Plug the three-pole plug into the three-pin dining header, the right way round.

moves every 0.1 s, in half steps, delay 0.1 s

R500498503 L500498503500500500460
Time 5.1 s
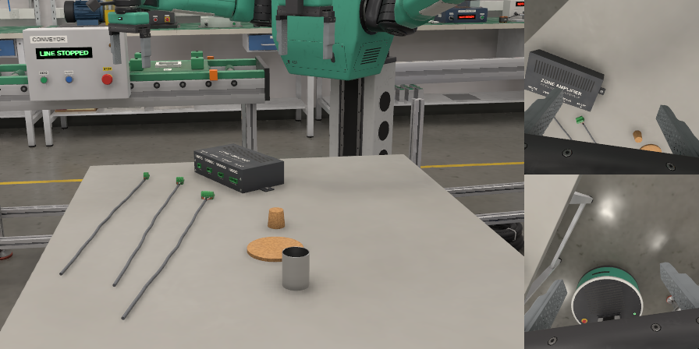C518 R416562671500600500426500567110e410520764 L522551602501600500574499433110e613508621

L494502502500506500460
L486508501500518500460
R501498502 L473516499500534500460
L459524497498548501465
L449534498498560501500
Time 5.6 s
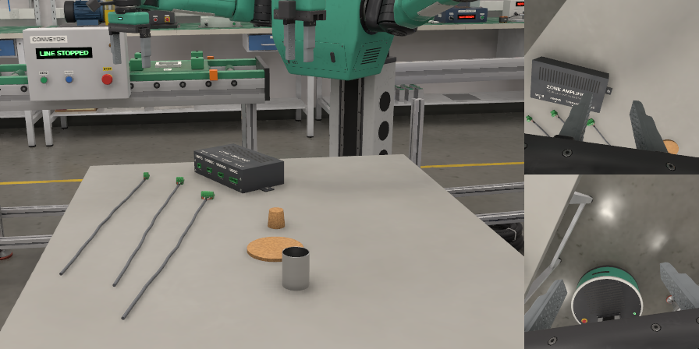C518 R416562671500600501426500567110e410520763 L517555601501600500557500418032e608510620

L446536498500566500500e441512491
L443536497500570500500e441510494
L443536497498570501500e438516494
L443538497498570501500e439520496
L443538497498568501500e438522497
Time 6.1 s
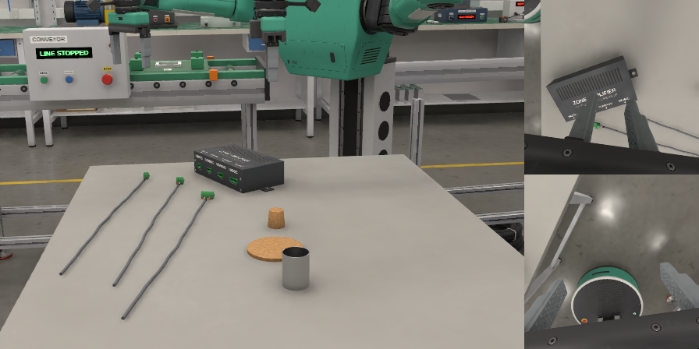C518 R416562671500600501426500567110e410519763 L502565600501600500498500400032e593513618

L442538496498568501500e438522500
L442536496498570501500e437522502
L445536496498570501500e436522504
L445536496498570501500e435522507
L443538497498570501500
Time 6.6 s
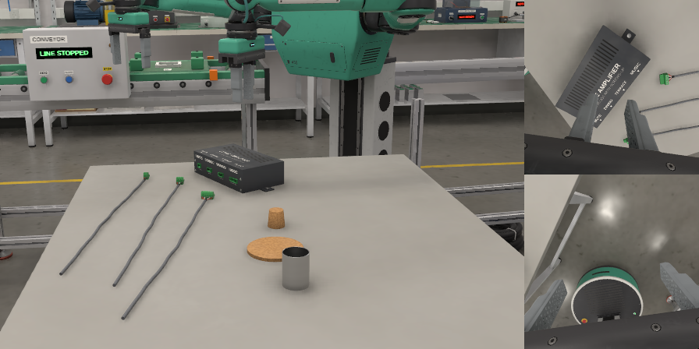C518 R416562671500600500426500567110e410520764 L486576598500600500438500421032e578519619

L443536497498568501500
L444536495498568501500
L444538495498570501500
L442544496498570501500e427528521
L441548497498568501500e424526527
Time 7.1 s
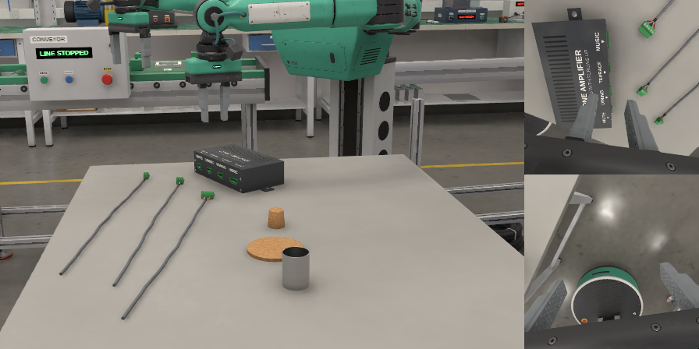C518 R416562671500600500426500567110e410520764 L471587597500600500404500474032e561526622

L442554496498558501500
L448566496498542501500
L455570496498526501500
L462570498
L472558497
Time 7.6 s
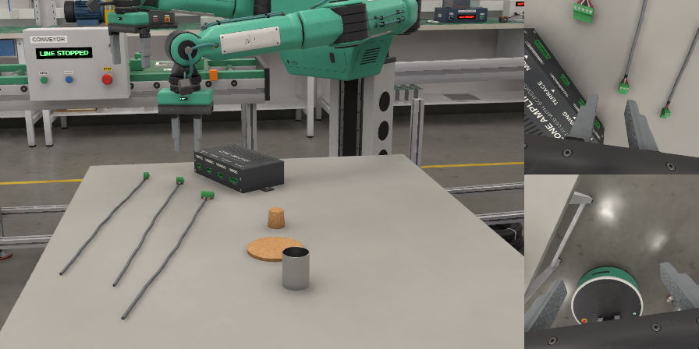C518 R416562671500600500426500567110e410520764 L457604595500600501400500508032e544536630

L482544500
L490524500
hold
L501498502
hold
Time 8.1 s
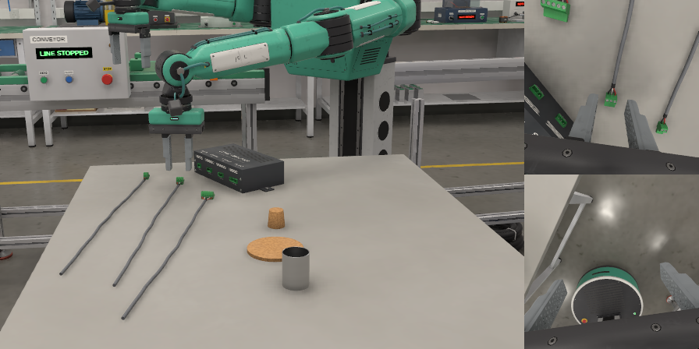C518 R416562672500600500426500567110e410520764 L454611595500600500400500507032e539541634

hold
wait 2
L505496503
hold
hold
L503496503
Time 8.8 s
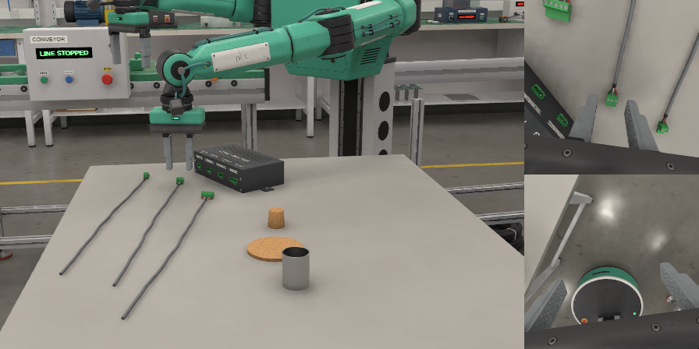C518 R416562671500600500426500567110e410520764 L454610595500600500400500507032e539541633

hold
L504500502
L503512500
L502522499500502500500
L501528502
L501528502
L504522502
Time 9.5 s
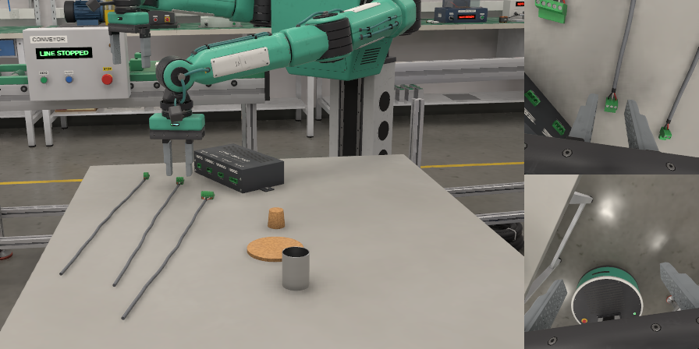C518 R416562671500600500426500567110e410520764 L454616595500600500400500508032e538544635

L504514502
L504508502
hold
hold
L503496503500500500468
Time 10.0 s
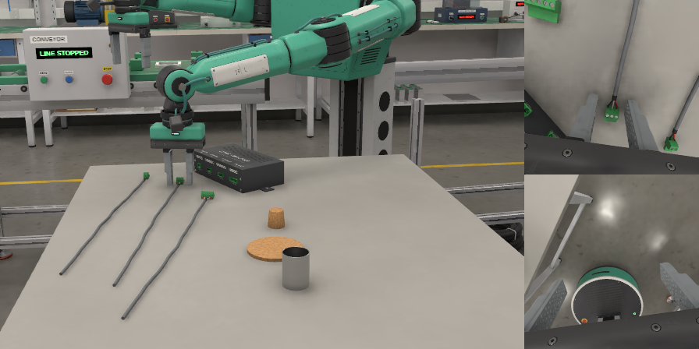C518 R416562671500600500426500567110e410520764 L454619595500600500400500508032e537545635

hold
hold
hold
hold
L504488502500502500500
L505470503500504500500e497484500
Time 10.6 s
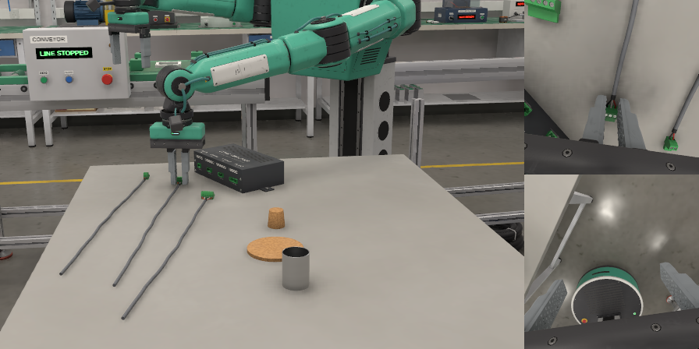C518 R416562672500600500426500567110e410520764 L454618595500600500400500508014e537545635

L509462505500516500500e503476495
L515468509500534500500
L519482510500548500500
L520494512500556500500
L521500513500558500500
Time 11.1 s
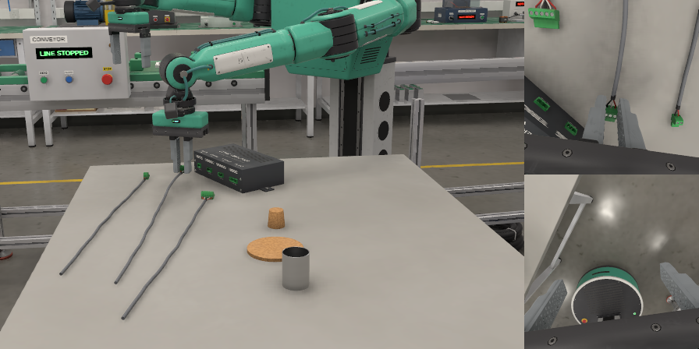C518 R416562672500600500426500567110e410519764 L457612596500600500406500535014e543541631

L523502512500558500500
L522502511500556500500e518502490
L520502512500552500500e514500491
L517502512500540500500e513502494
L516502510500526500500e512504495
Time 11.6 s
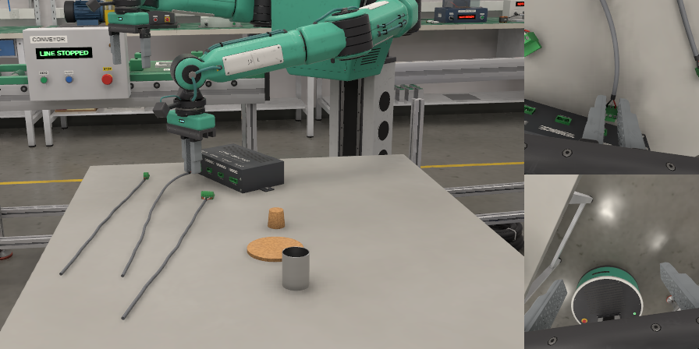C518 R416562672500600501426500567110e410520764 L462613599500600500435500576014e550540627

L512504508500514500500e504504499
L507502505
hold
hold
hold
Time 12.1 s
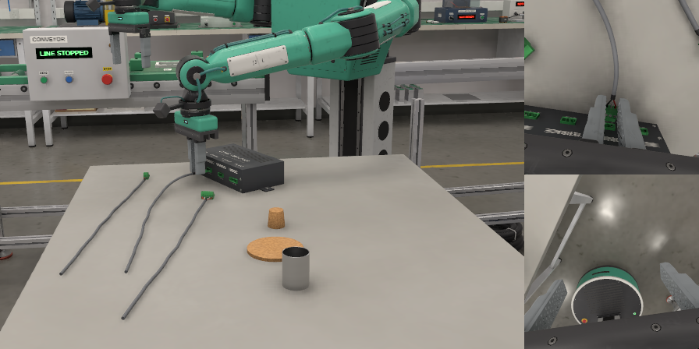C518 R416562671500600500426500567110e410520764 L464614600500600500442500581014e552540626

L504496505
L508496506500498503500
L509498508
L509498508
L508498506
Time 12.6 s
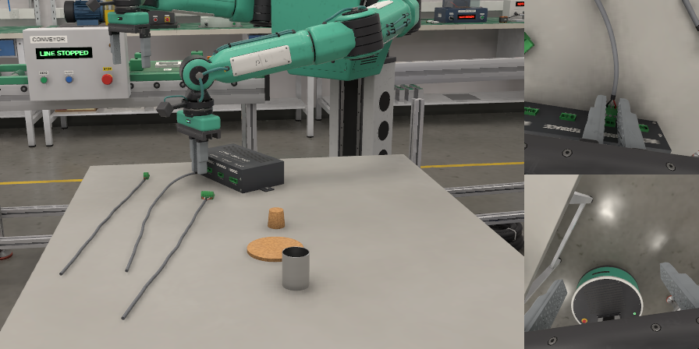C518 R416562671500600500426500567110e410520764 L465614602499600500441500581014e554540625

L508496504
L507496505
L507496505
L505498503
hold
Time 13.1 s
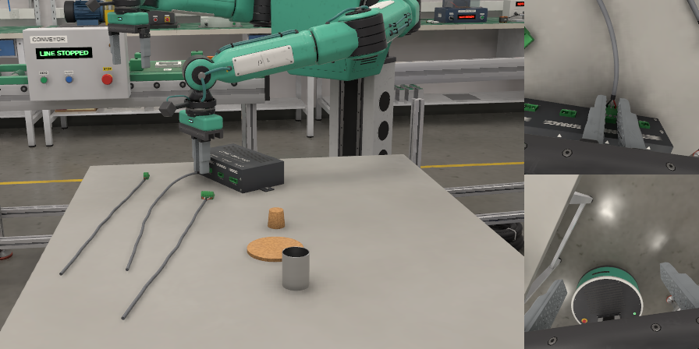C518 R416562671500600500426500567110e410520764 L466614602499600500441500581014e556540624

R503498503
L504500505
L505498506
hold
hold
hold
L507498505
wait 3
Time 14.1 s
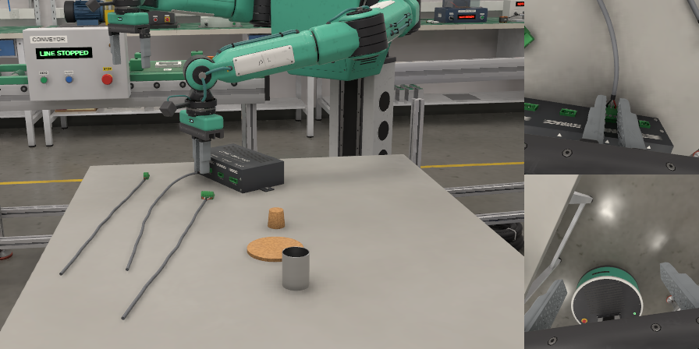C518 R416562672500600501426500567110e410520764 L466614602498600499441500581014e556540624

L510500510502500496500
L515502511
L516504513503500495500
L517504514
L516504513
hold
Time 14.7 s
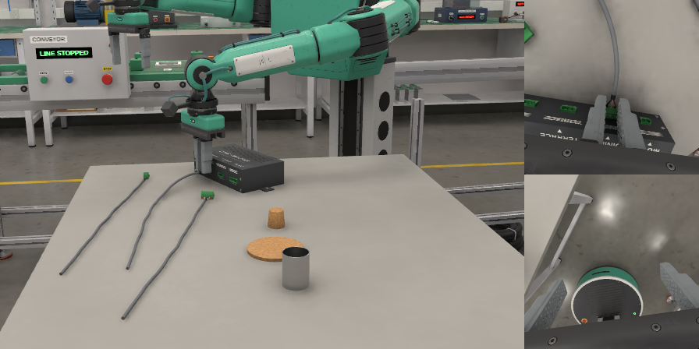C518 R415563671500600501426500567110e410520764 L467614603499600499441500581014e557540624

L515506511503500495500
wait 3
L510502510503500497500
L507500505502500499500
L504498505
L503498503500500500500
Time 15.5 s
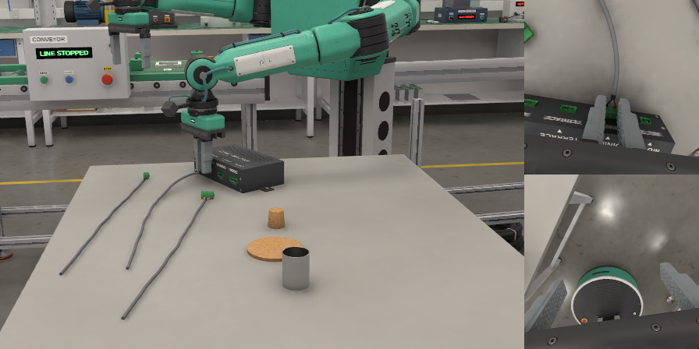C518 R416562672500600500426500567110e410520764 L467614603499600500441500581014e557540624

hold
hold
L501498502
L499498498
hold
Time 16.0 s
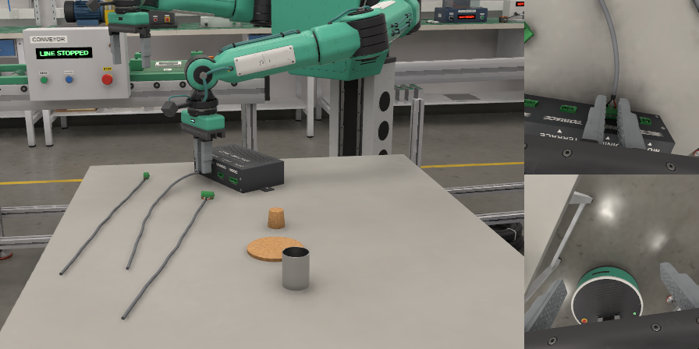C518 R416562672500600500426500567110e410520764 L467614603500600500441500581014e557540624

hold
hold
L499498498498500501520
L500498500
hold
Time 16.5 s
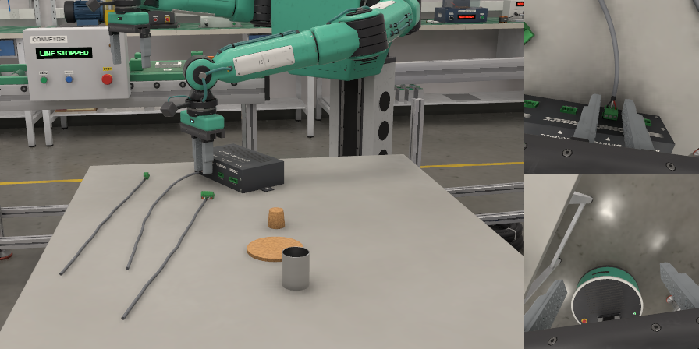C518 R416562672500600501426500568110e410520764 L466614602500600500441500581034e556540624

L503496503
hold
L501494502
L500480500
L496462498
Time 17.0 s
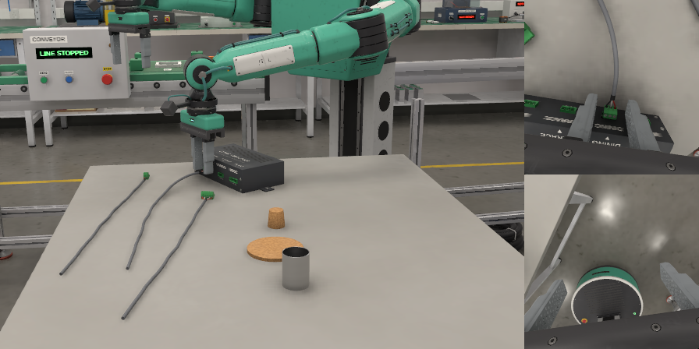C518 R416562672500600500426500567110e410520764 L466613602499600499441500581034e557540624

L493436495
Re502500493 L492418496e484460506
L492408496e487456506
L496412498e487462506
L500432500e491472505
